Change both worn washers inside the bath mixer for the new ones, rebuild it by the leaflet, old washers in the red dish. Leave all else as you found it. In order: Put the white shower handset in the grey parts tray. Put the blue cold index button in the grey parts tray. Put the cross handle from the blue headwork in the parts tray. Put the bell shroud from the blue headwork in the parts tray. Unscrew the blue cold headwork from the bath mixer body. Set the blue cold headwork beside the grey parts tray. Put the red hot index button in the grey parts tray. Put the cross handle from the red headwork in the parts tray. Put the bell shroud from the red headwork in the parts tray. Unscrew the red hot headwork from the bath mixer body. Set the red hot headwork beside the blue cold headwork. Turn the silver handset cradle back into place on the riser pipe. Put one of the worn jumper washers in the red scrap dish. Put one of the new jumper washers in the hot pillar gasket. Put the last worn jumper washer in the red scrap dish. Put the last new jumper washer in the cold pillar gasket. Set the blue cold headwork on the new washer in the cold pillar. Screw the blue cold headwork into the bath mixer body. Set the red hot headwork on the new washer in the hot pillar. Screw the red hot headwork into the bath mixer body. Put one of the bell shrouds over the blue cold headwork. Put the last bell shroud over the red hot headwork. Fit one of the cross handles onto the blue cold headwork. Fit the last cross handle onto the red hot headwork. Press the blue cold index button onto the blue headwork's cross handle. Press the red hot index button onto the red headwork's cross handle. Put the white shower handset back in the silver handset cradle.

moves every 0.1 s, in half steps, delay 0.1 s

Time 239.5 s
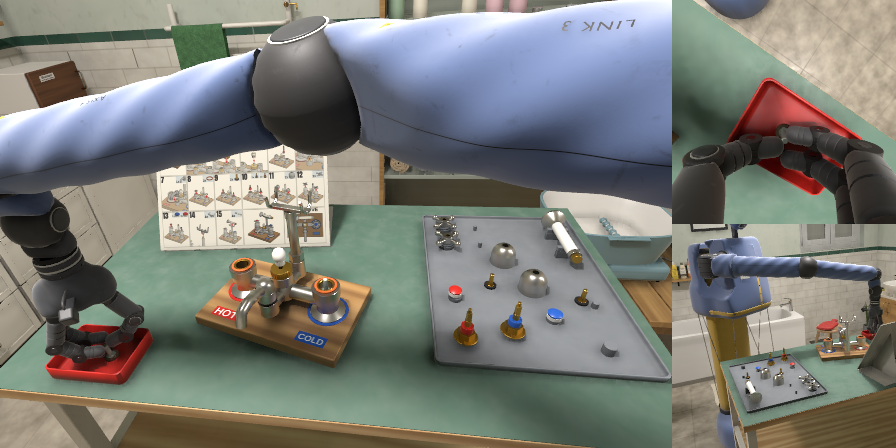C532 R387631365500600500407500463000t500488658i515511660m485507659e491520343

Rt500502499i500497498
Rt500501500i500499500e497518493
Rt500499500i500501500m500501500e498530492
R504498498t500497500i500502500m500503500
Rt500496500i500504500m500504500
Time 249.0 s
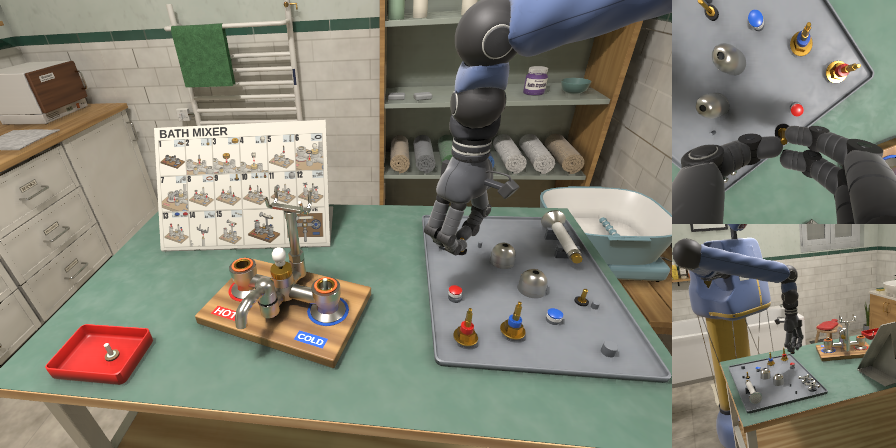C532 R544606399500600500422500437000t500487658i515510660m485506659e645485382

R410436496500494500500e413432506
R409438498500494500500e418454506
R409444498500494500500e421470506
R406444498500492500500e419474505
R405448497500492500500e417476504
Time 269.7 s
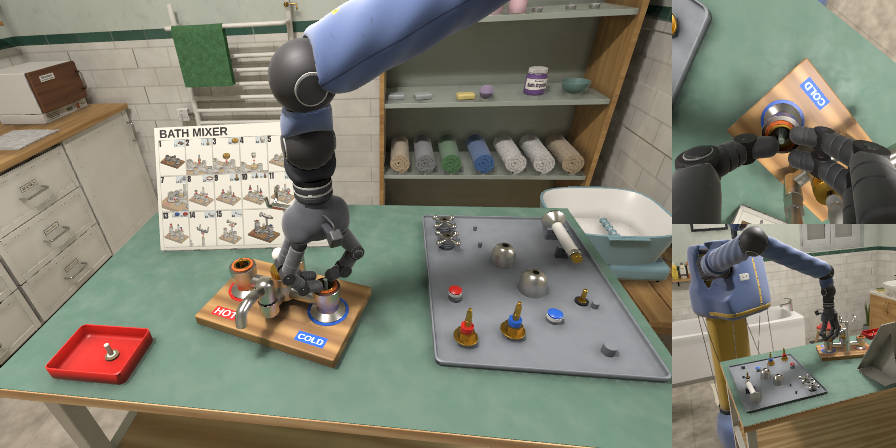C532 R483614382500600500407500463011t500482658i515516660m485516660e581479387

hold
R499498497
Ri500501500
hold
R502498501
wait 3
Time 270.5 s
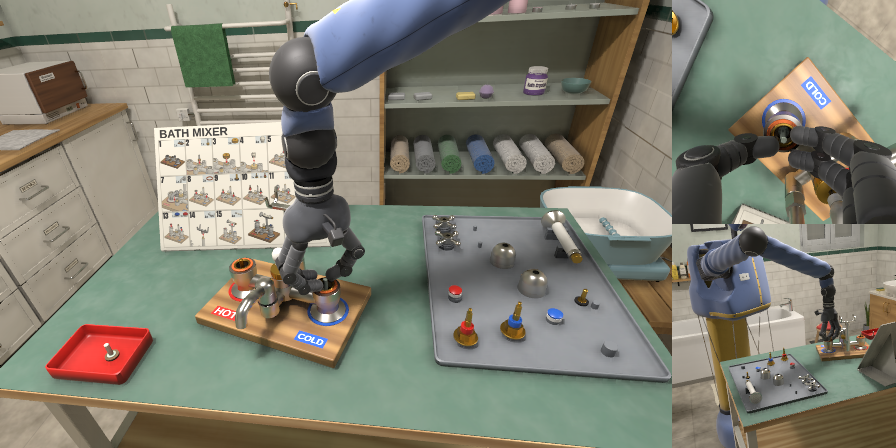C532 R483614383500600500407500463011t500483659i515517660m485516660e581479387

R499498497t500505500i500495500m500495500
hold
R499496497i500495500m500495500
R499488497t500504500i500495500m500495500
R499482497501500503500i500495500m500495500
R499480497t500500499i500499499m500500499
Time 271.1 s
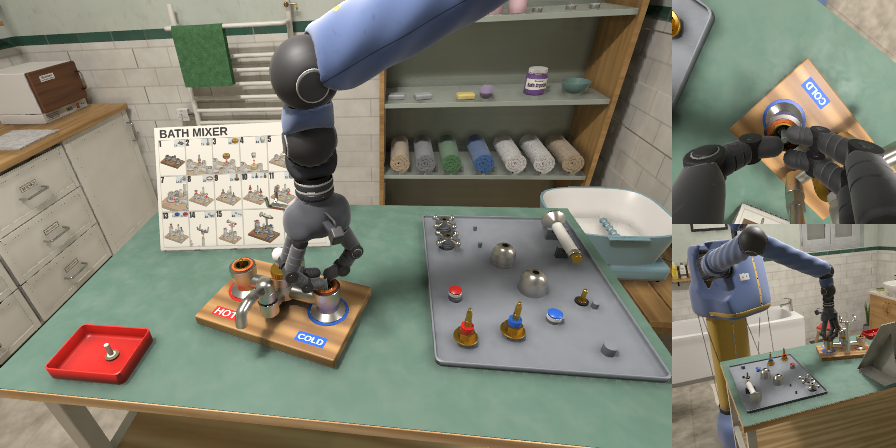C532 R484613383500600500407500463000t500488659i515511661m485510660e581479387

R499478497500500500500t500501498i500498498m500500499
R497474498
R491466496t500503498i500497498m500498499
R472452491500504500500i500497499
R448444484500508500500e459474486
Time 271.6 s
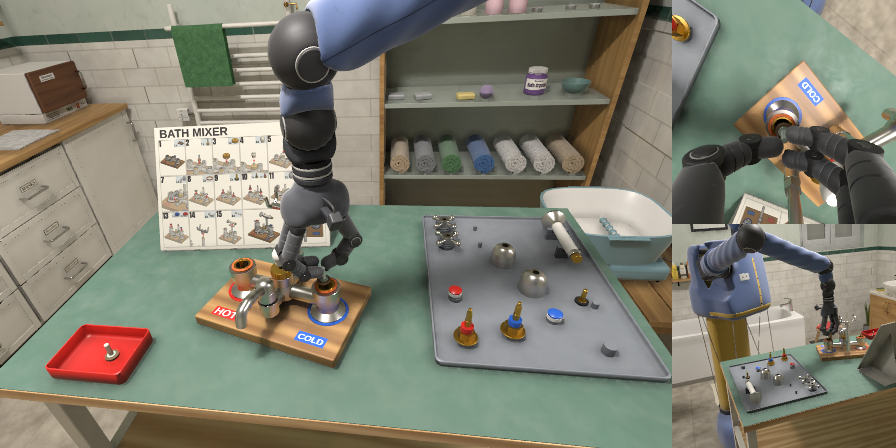C532 R483607383499600500407499463000t500488658i515511660m485509659e583475387

R424450479500514500500e434480483
R408462475500520500500e418492482
R401474475500524500500
R399480474500524500500
R399484474500526500500
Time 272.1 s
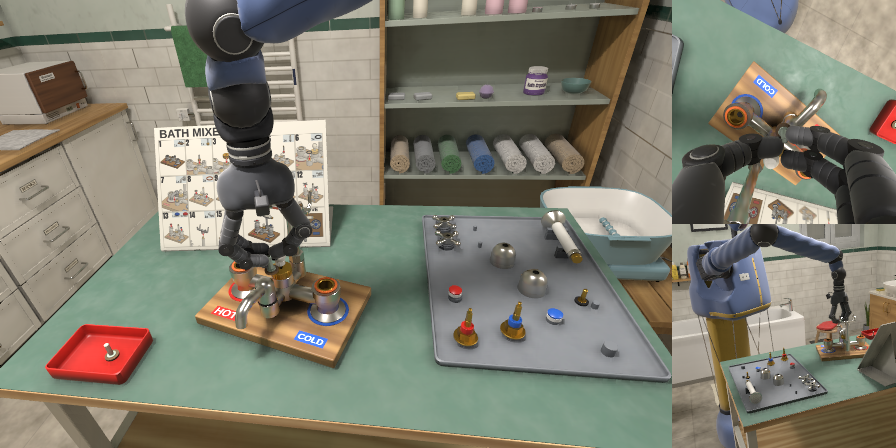C532 R460596377499600500402499480000t500488658i515511660m485507659e565471382

R397488473500528500500e404518473
R399494474502530501500e405518468
R397500473502530501500e405526466
R398504471502528501500e405520459
R399506474502528501500e401504446
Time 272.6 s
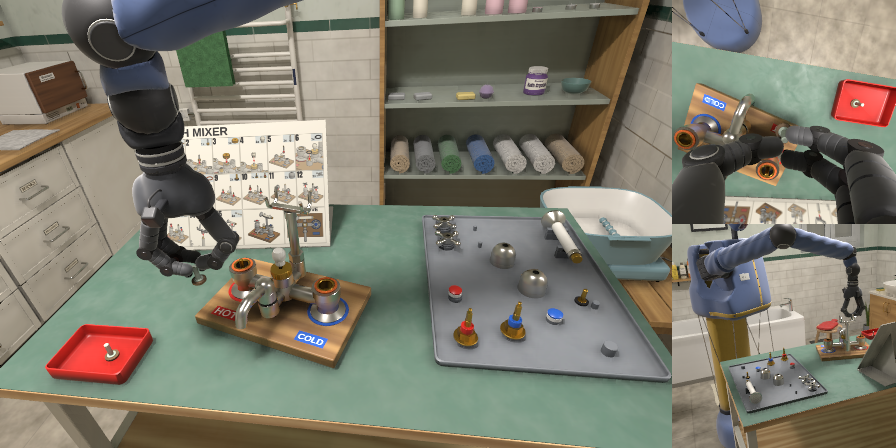C532 R432595371500600499400500507000t500488658i515511660m485507659e539475374

R399510474502528501500e401514443
R399514474502526501500e408532446
R401524475501524503500e408548446
R404532477501522503500e409554442
R408540478503518502500e411558436
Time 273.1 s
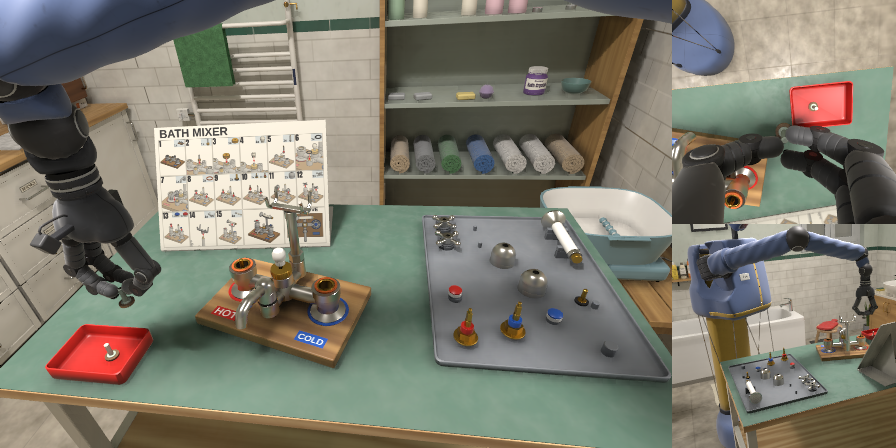C532 R407599365500600499404501529000t500488658i515511660m485507659e513481359

R417550479503514502500e416564435
R435560482
R453560487e447576456
R475550495e472586481
R494536498e489588498
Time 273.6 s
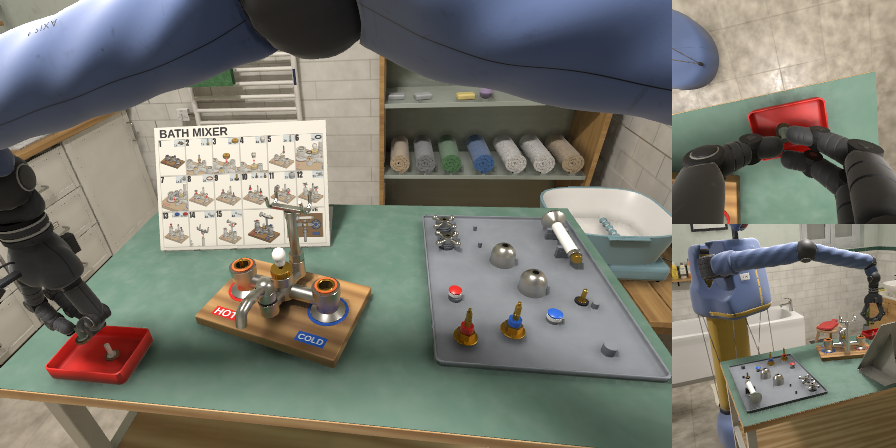C532 R386613360500600499408501539000t500488658i515511660m485507659e492498343

R504524501502500501500e498564506
R504514501e497534498
Re495520497
hold
Rt500502499i500496498
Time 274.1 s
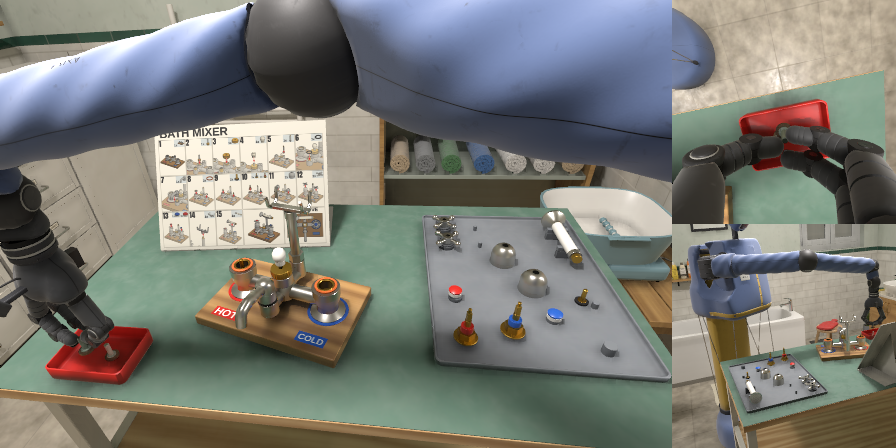C532 R385619360499600500408500539000t500488658i515511660m485507659e491511343

hold
hold
hold
R506498499
hold
hold
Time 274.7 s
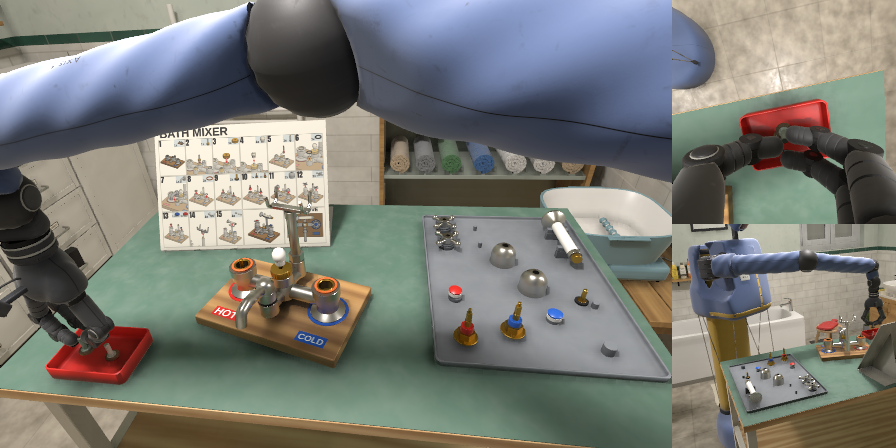C532 R385620360500600500408500539000t500488658i515511660m485507659e491511344

hold
R502518494
R504538491
R503542492e493548493
R502534497e491556492
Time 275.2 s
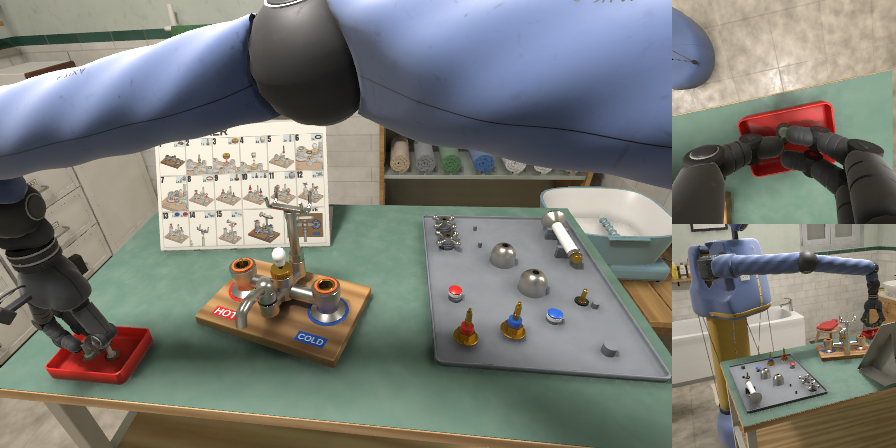C532 R385623359500600500408500539000t500488658i515511660m485507659e491513344

R504524498e494548491
R504514498e493536493
R504508498m500502502e495520494
hold
R504504498500500500500i500495497m500504506
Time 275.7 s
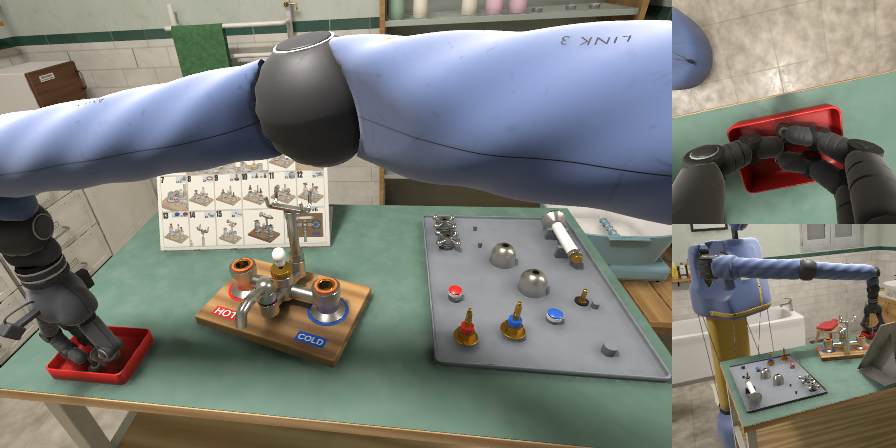C532 R385629359499600500408499539000t500488658i515511660m485505655e491523343

hold
R501498498
hold
hold
hold
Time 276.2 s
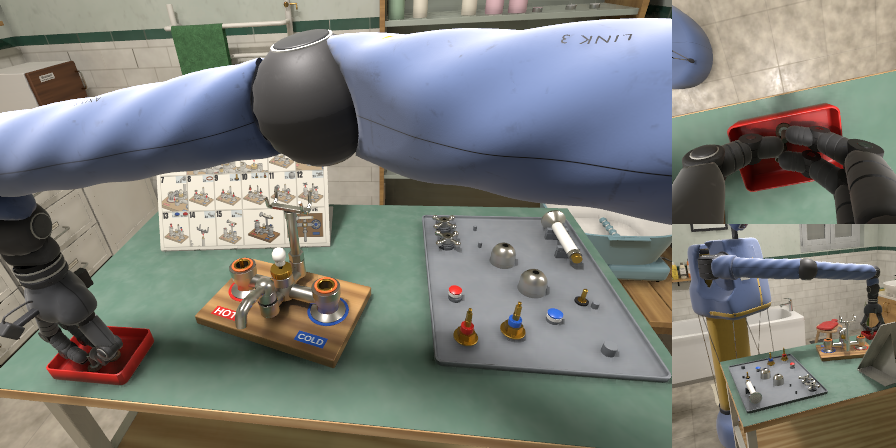C532 R385629359500600501408500539000t500488658i515511660m485505656e491522342

Ri500496497m500504504
R504504498t500501500i500498499m500502502
R504506498t500499500i500501500m500501500
R504506498t500498500i500502500m500502500
Rt500496500i500504500m500504501
Rt500495500i500504500m500506503
Rt500491500i500509500m500514505
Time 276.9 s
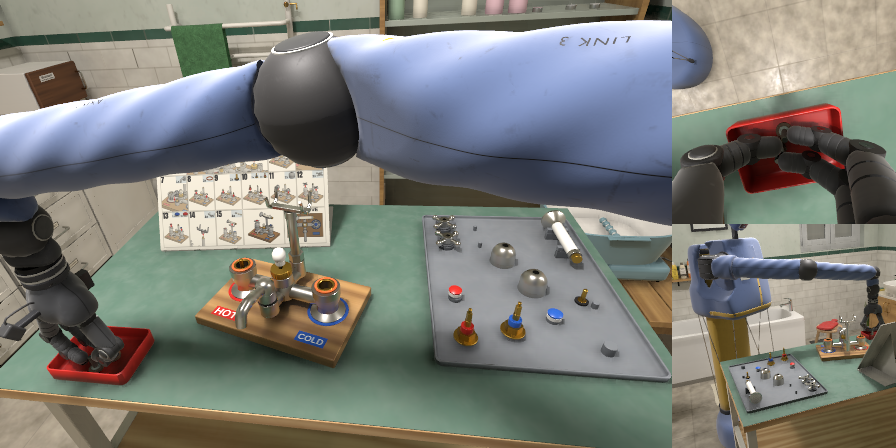C532 R385630359500600500408500539000t500486659i515513660m485505654e491523343

Rm500518506
Ri500505500m500521508
Rm500520508
Rm500517508
Rm500512508
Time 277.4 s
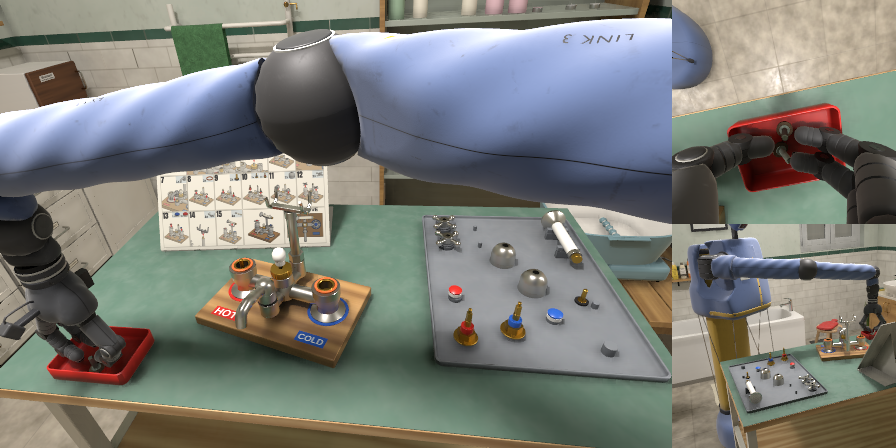C532 R385629359499600501408499539022t500477658i515521660m485522656e491522343

R504500498m500499502
R502474497m500492498
R502448497m500490497e496458499
R513432499e508430513
R526426501e522420525
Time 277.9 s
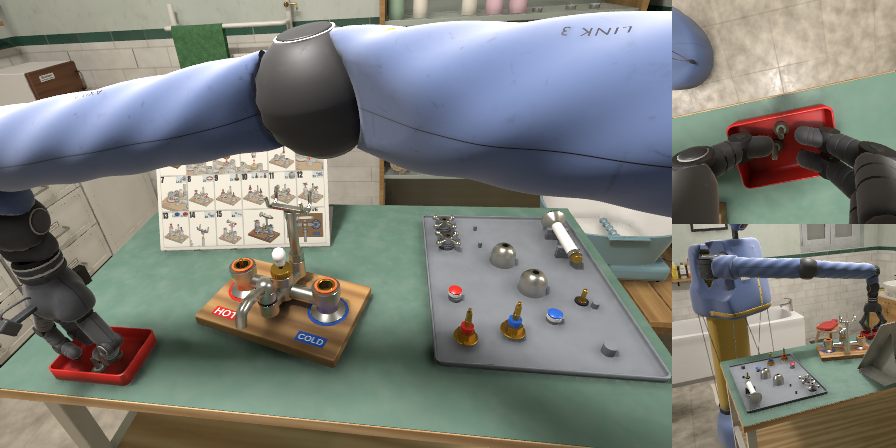C532 R385626359500600500408500539024t500477658i515521660m485525661e492518344

R554434506e549420549
R584442509e577412568
R603454513497498501500e591414572
R609462512497496501500e591416562
R611472511497496498500e592436556
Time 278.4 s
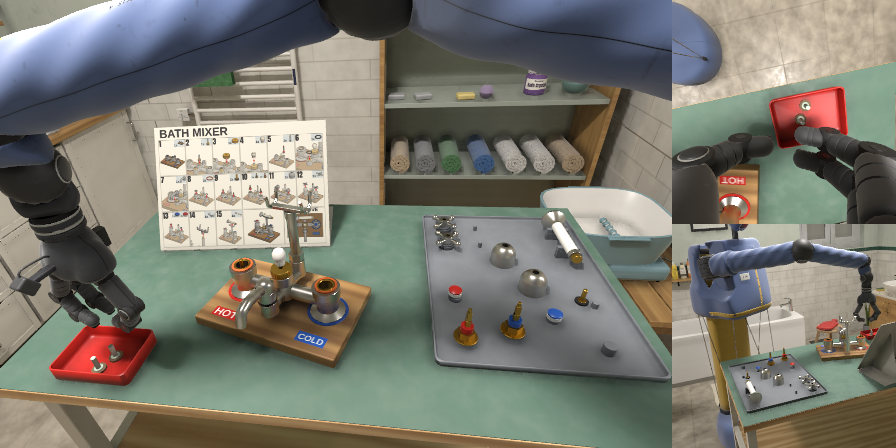C532 R402610361499600501408499539023t500477659i515521660m485522661e509494359

R611474511497496498500e597458557
R611480511e599474557
R611484511498496499500
R611486511
R611488511499496497500e596486540
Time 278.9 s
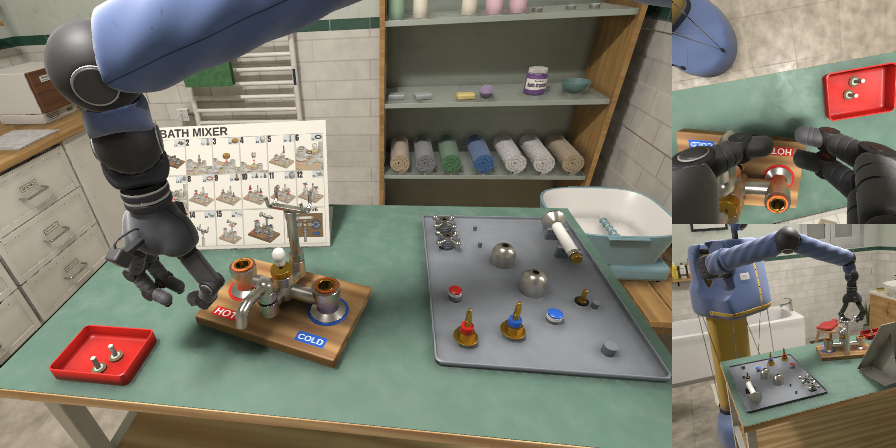C532 R432604364499600501406498535023t500477659i515521660m485522661e536481374

R611490511499496497500e595486534
R610490510497496498500e598488531
R610492510497494498500e602492529
R610494510499494497500e599494525
R609496512499496497500e600494521
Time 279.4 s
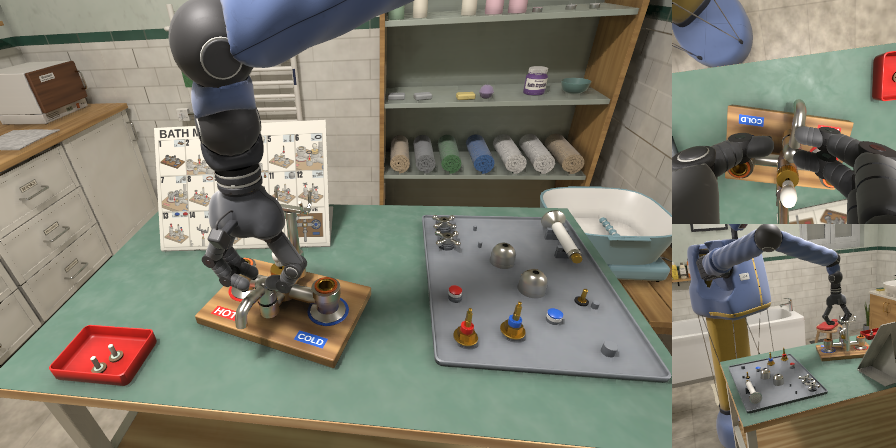C532 R460601368499600500405499532023t500477659i515521660m485522661e565476384

R609496512499496497500e603492516
R611496511499496497500e606498512
R610496510498496499500e606500508
R609500512498494499500e607500503
R609502512e603502498
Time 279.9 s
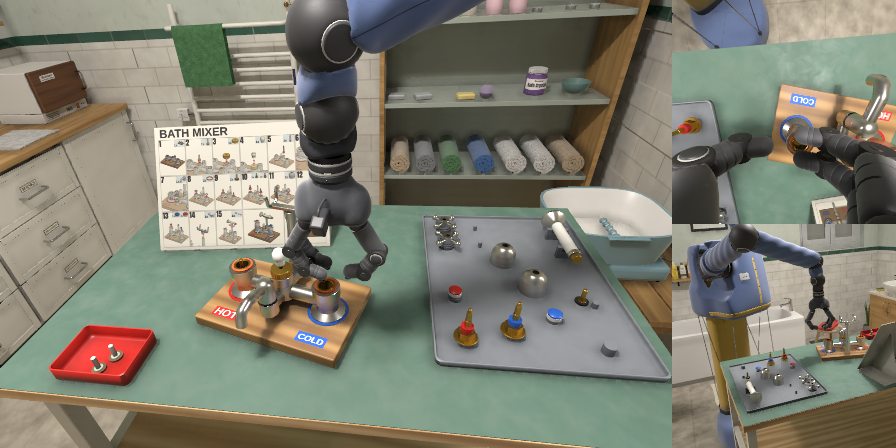C532 R493601372499600500404499527023t500477659i515521660m485522661e594474387

R610500510499496497500e605504495
R610500510499496497500e611506491
R610504510499496497500e611510487
R609504512501496498500e610512481
R609506512501496498500e611514477
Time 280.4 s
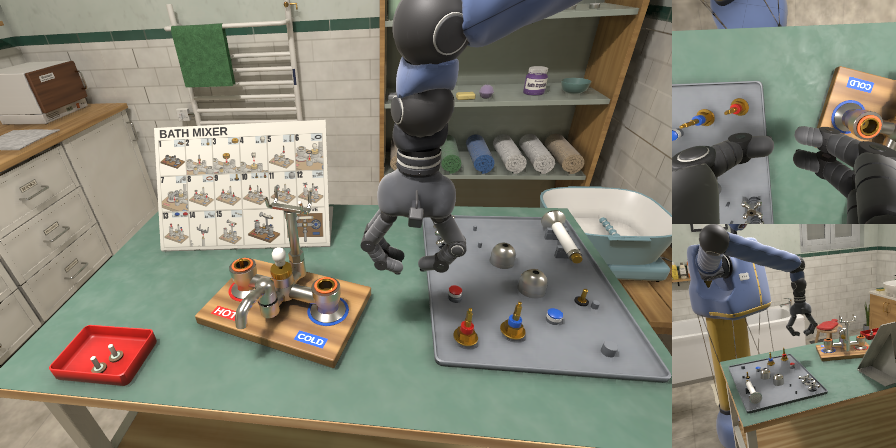C532 R524602375499600500403499523023t500477659i515521660m485522661e624475385

R608508509498496499500e610514471
R608508509498496499500
R610508510501496498500
R609512512501496498500
R607516511499496497500e605526453
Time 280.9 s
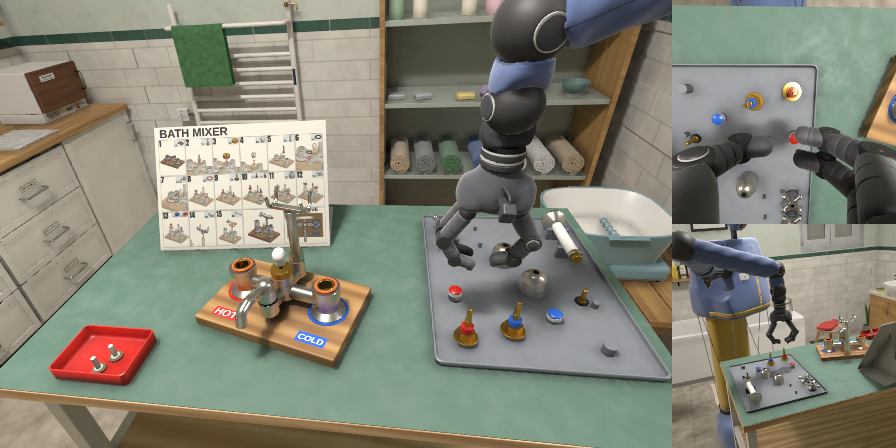C532 R554604379499600500402499519023t500477659i515521660m485522661e656479376

R607518511499496497500e598526449
R607518511e599534445
R605522510501498498500e603552440
R605528510501496498500e594556438
R598538509e583548440
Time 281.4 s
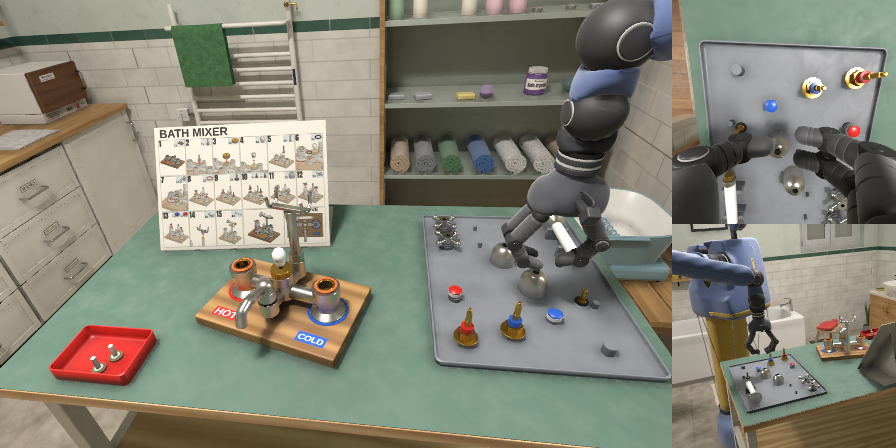C532 R584610382499600500401499516023t500477659i515521660m485522661e684489361

R586542509e562542448
R560542505e541534465
R535534502
R514524500
R504516498
